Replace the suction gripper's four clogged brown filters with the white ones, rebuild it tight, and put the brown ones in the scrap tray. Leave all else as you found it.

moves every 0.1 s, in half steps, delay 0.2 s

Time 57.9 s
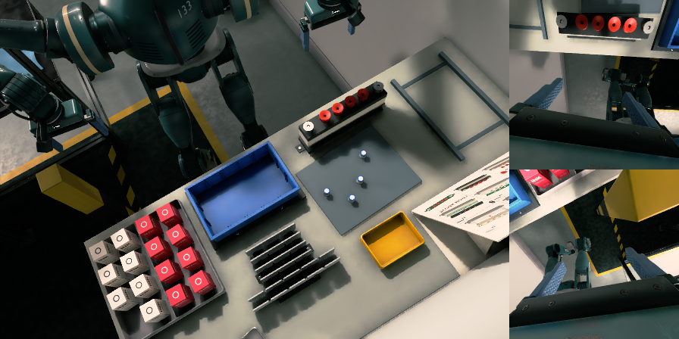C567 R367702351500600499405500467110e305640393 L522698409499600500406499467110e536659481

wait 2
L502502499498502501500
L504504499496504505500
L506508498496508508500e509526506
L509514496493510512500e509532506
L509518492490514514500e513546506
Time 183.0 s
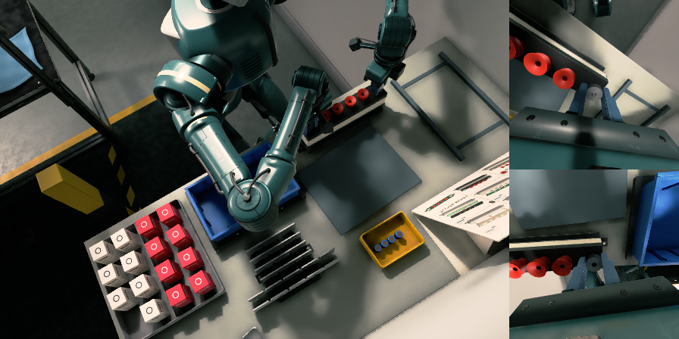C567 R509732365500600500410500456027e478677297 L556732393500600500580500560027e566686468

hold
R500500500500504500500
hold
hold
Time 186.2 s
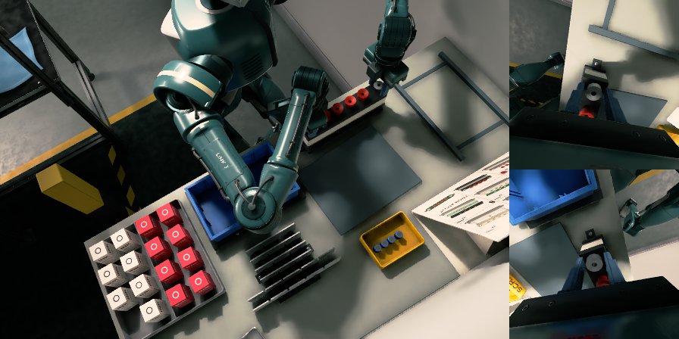C567 R509732365500600500445500584036e479689297 L556732393500600500568500427036e566681468

R500500500500496500500 L500502500500496500500
R500500500500500500464 L500500500500500500464
hold
hold
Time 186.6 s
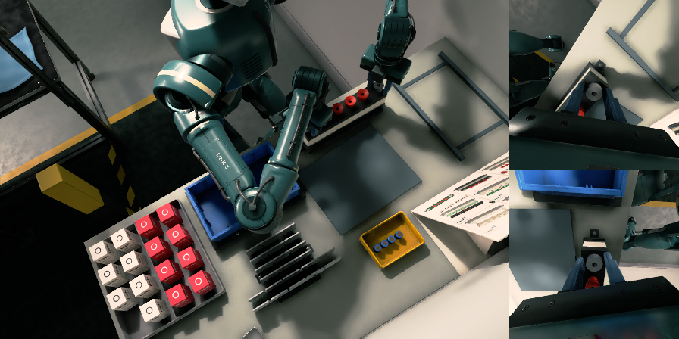C567 R509732365500600500430500571035e479689297 L556732393500600500582500442035e566680468

hold
R500500500500508500500 L500500500500508500500
R500500500500546500500 L500500500500546500500
R500500500500588500500e498488498 L500500500500588500500
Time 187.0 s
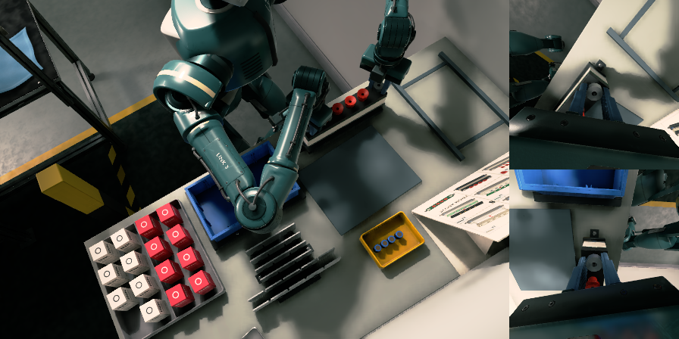C567 R508732365500600500430500571026e479689297 L556732393500600500581500442027e566680468

R500500500500610500500 L500500500500610500500
R500500500500614500500 L500500500500612500500
R500500500500614502500 L500500498500614500500e500498500
R500500500500612502500 L500500498500614500500
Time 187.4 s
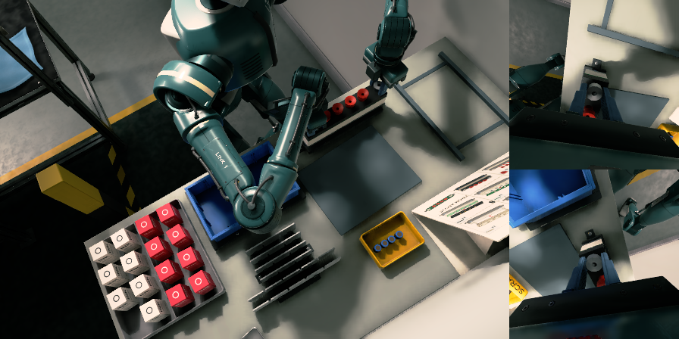C567 R508732365500600500486500599026e479687297 L555732393500600500531500405027e566682468

R500500500500612500500 L500500498500612500500
R500500500498614500500 L500500498500614500500
R500500500500614502500e500490500 L501500496500614500500
R500500500500612502500 L501500496500612500500
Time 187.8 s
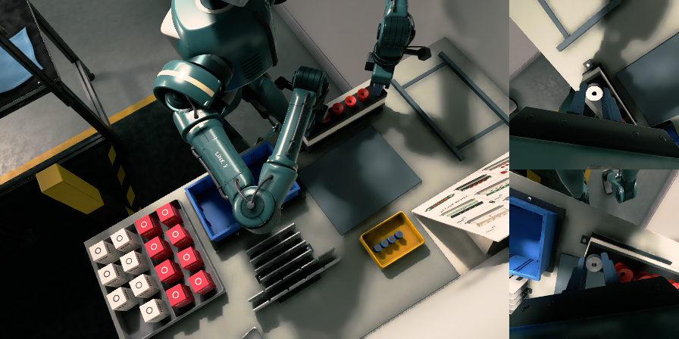C567 R508732366500600500564500577026e479686297 L555732393500600500450500413027e566683468

R500500498500612502500 L501500496500612500500
R500500498500614502500e498488500 L501500496500614500500
R500500498498614502500 L499500496500614500500e500502498
R500500498498614502500 L499500496500614500500
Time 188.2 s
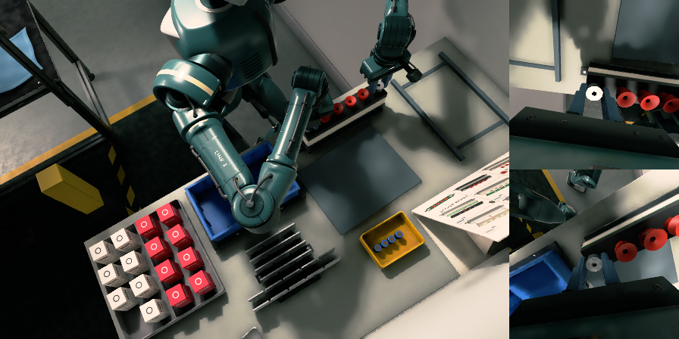C567 R509732366500600501600500504026e478684297 L556732394500600500402500479027e566684468

R500500498500614502500 L499500496500614500500
R500500498500614502500 L497500495500614500500
R500500500500614502500 L497500495500614500500e500500500
R500500500500614500500e498490500 L497500495500614502500
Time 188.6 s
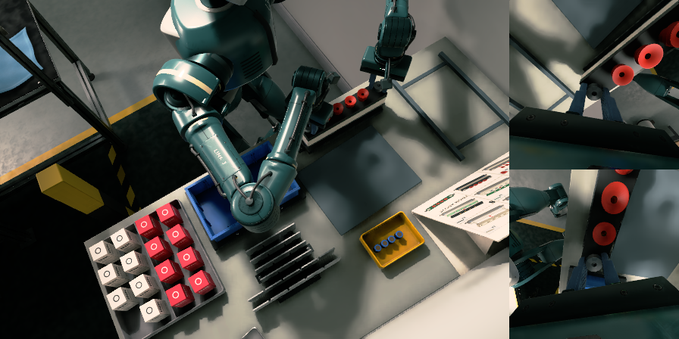C567 R509732366500600500570500428026e478682297 L556732394500600501419500558027e566685468

R500500500500614500500 L496500497500614502500
R500500500500612500500 L496500497500614502500
R500500498500614500500e496488499 L498500498500614500500
R500502498500614500500 L498500498500614500500
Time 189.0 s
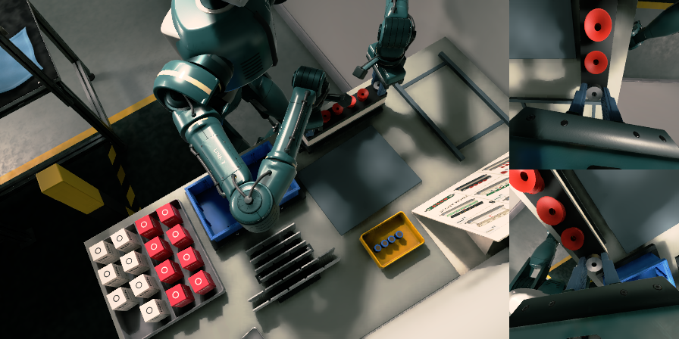C567 R509732366500600500493500400026e478680297 L556732393500600500489500599025e566685467

R500502500500612502500 L498500498500614500500e500498500
R500502500500612502500 L498500498500614502500
R500502500500614500500 L498500498500614502500
R500502500498606500510e498484500 L498500498500606500511
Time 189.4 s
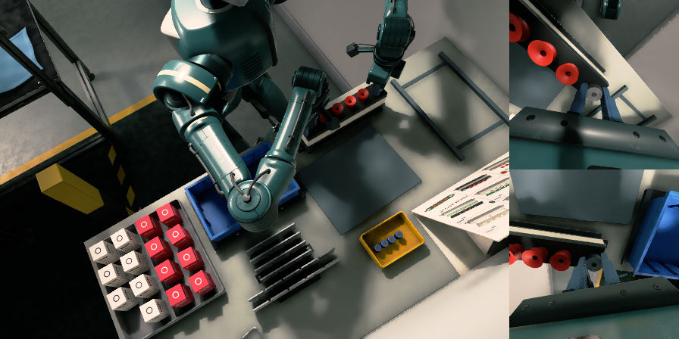C567 R509732366500600500421500438026e478678297 L556732393500600500567500574025e566686468

R500500500498566500500 L498500498500566500500
R500500500500526500500 L498500498500524500500
L500500500500504500500
hold
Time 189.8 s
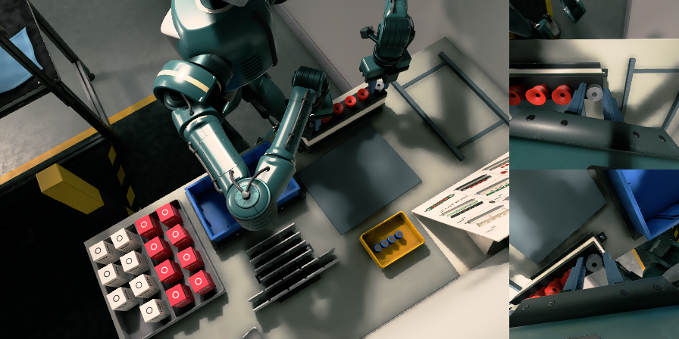C567 R509732366500600500400500493036e478676297 L556732393500600500597500524034e566686467

hold
R500500500500452500500 L500500500500452500500e500494502
R500500500500406500500 L500500500500406500500
R500500500500388500500 L500500500500388500500
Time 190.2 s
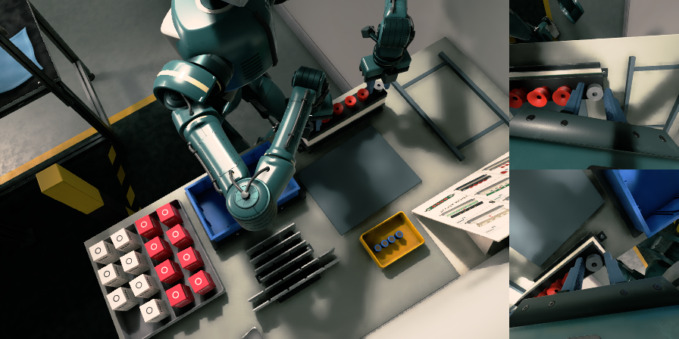C567 R509732366500600500402500483036e478676297 L555733393500600500594500534036e566686467

R500500500500388500500 L500502500500388500500e500498500
R500500500500386500500 L500500500500388500500
R500500500500386500500 L500500500500386500500
R500500500502386500500 L500500500500386500500e500494502
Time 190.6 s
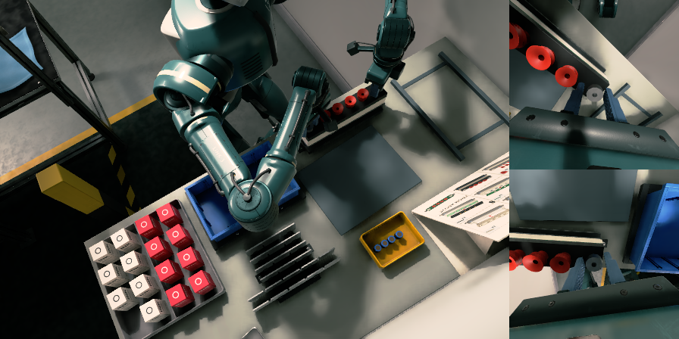C567 R508732366500600500447500415036e478679297 L556733393500600500538500592036e566686467

R500500500502386500500 L500500500500386500500
R500500500500388498500e500504500 L500500500500386500500
R500500500500388498500 L500500500500388500500
R500500500500386500500 L500500500500388500500
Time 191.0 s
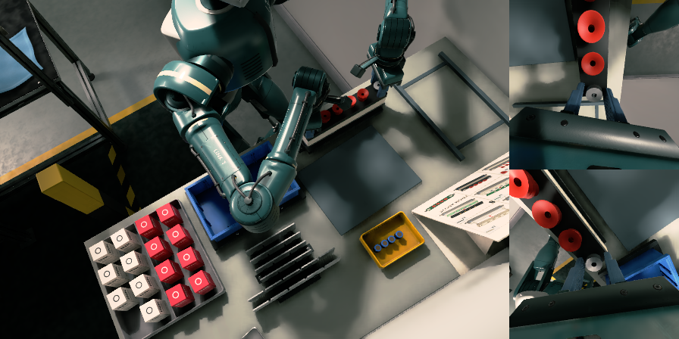C567 R509732366500600500527500404036e478681297 L555733393500600500456500590036e566685467

R500502500500386500500 L500500498500386500500e500496500
R500500500500386500500 L500500500500386500500
R500500500500388500500 L500500500500388498500
R500500500500388498500 L500500500500388500500e500492502
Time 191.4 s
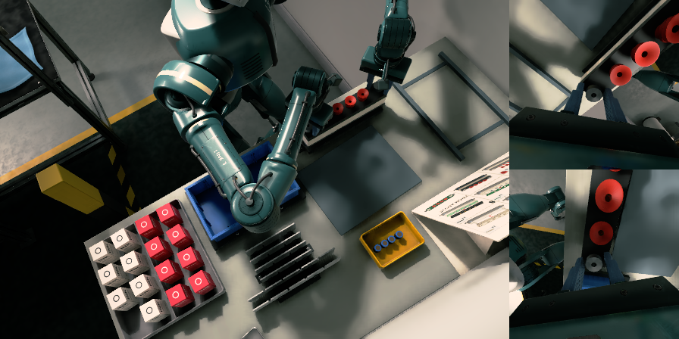C567 R508732366500600500590500456036e479683297 L556733393500600500404500528036e566684467

R500500500502386498500 L500500500500386500500
R500500500500386500500e500506498 L500498500500386500500
R500500500500386500500 L500500500500386500500
R500500500500386500500 L500500500500386500500
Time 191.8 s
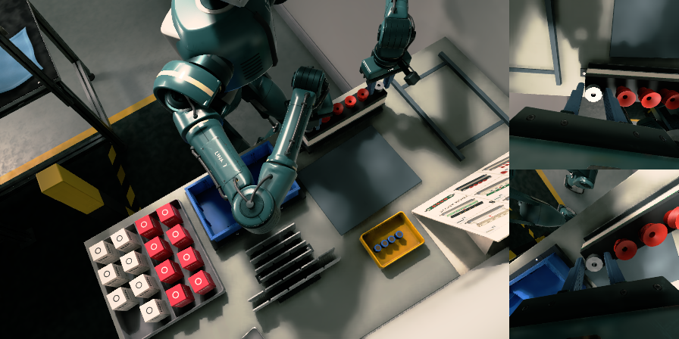C567 R508732365500600500593500537036e479685297 L556733393500600500415500448036e566683468

R500500500500388500500 L500500500500386500500
R500500500500388498500e500502500 L500500500498388500500e499494504
R500500500502386498500 L500500500498388500500
R500500500502386500500 L500498500500386500500
